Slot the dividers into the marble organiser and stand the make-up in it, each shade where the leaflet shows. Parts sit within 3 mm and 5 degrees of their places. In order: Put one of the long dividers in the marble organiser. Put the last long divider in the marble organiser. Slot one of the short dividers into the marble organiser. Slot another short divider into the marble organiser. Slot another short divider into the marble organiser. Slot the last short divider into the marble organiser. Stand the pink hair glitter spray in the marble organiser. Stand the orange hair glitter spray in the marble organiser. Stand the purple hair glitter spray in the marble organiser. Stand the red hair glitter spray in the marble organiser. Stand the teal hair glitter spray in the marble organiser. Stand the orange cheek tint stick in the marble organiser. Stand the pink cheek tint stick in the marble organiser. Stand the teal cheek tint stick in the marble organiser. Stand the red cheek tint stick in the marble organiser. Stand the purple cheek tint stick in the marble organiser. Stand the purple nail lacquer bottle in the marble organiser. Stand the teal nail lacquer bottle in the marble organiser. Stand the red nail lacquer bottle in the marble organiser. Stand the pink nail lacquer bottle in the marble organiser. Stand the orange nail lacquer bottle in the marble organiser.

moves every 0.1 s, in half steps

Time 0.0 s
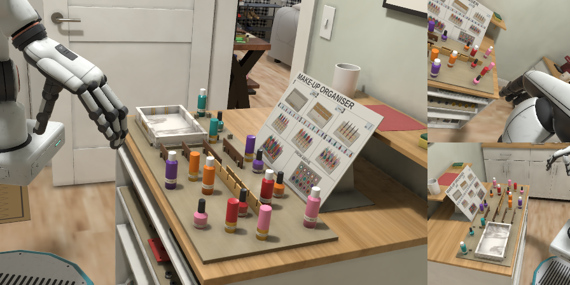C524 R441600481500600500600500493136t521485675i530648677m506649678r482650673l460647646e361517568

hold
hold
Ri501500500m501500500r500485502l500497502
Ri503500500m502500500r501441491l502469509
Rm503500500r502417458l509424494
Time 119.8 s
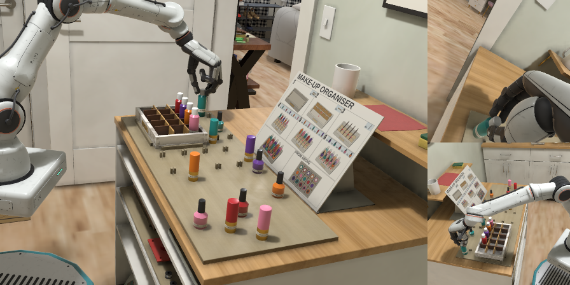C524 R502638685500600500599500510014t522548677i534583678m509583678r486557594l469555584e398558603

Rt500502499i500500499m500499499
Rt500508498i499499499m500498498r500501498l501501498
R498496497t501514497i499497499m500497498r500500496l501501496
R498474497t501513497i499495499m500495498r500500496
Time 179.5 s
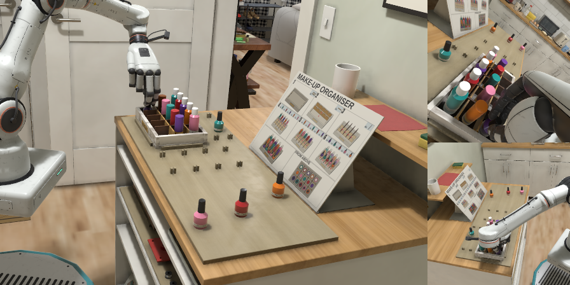C524 R456643660500600499536499407007t521550677i534578677m509579678r485561580l469559573e386554605

Rt500499500i500500501m500501500
Rt500499500i500501500m500501500
Rt500498500i500502500m500502500
Rt500498500i500503500m500502500
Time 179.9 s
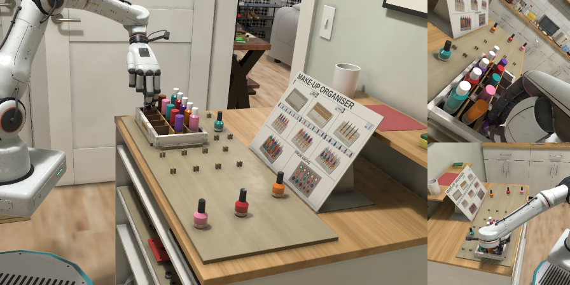C524 R455644660500600499536499407010t521548676i534579678m509581678r485561580l469559573e386554605

R500492497t500495500i500508500m500507500r500499502l500499502
R500468497i500508500m500507500r500500505l500500504
R505442496t500498500i500506500r500497508l500499505
R526426495500498500500r500499504l502496505
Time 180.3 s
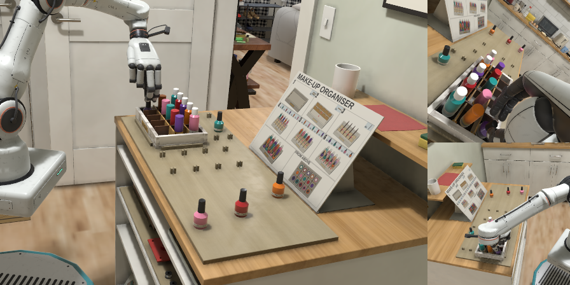C524 R456637660500600499536499407023t521544676i534587678m509588678r486560585l469559577e385553604

R554424491i500501500r500496506l502497505
R580442486500498500500r500498505l501499505
R598464482500496500500
R606482480500496500500r500500503l500500503
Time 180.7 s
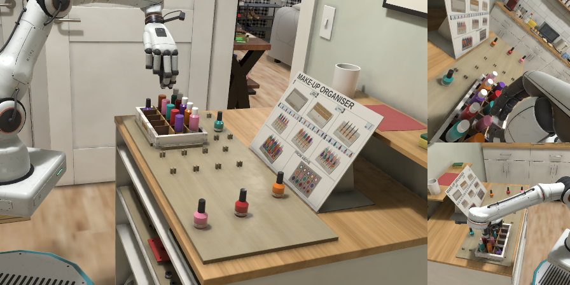C524 R469625658500600499538499408024t521544676i534588678m509589678r486557591l470556582e392556605

R609492481502496499500r500500502
R611500479
R611504479502496496500
R606514480502496496500
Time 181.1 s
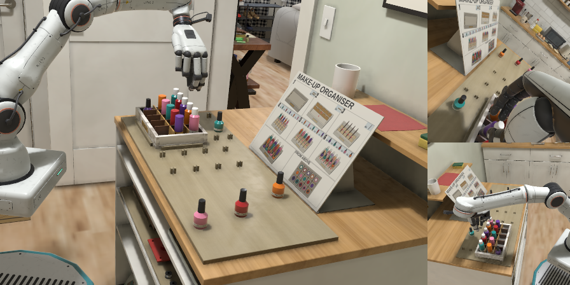C524 R496624654499600499541500409024t521544676i534588678m509589678r486557594l470555585e405566610

R603524483502496496500
R590544485
R573558486502496496500
R544558491
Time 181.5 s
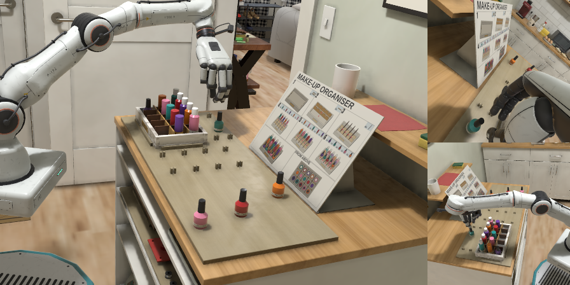C524 R516633651499600500543500410024t521544676i534588678m509589678r486557594l470555585e418579613

R520548497
R504526499
hold
hold
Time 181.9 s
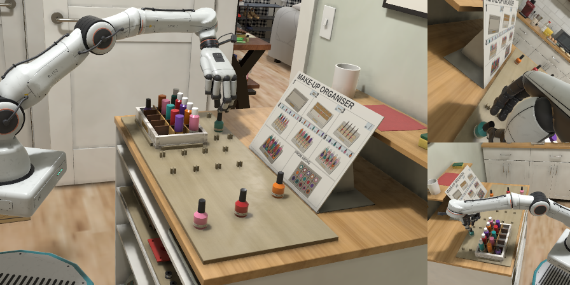C524 R519640651500600500543500410024t521544676i534588678m509589678r486557594l470555585e419580613

hold
R498516501t500503500i500497500m500497500
R497530500t500505500i500495500m500495500
R499532498i500495500m500495500
